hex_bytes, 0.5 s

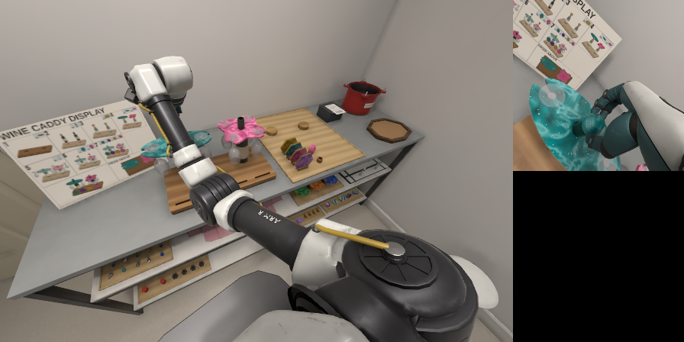R -276 358 519, 0 100 1, -71 0 70, 27, tips 15 25 124, 24 68 125, 6 67 125, -10 43 56, -22 42 51. Base. Head -35 45. Camera 622, 2 74 68, 100 -3 0

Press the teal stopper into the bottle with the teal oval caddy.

8097F0896800800800E0A80480E7F38007F17F97FC7F27F9800800800800800800800800800800800
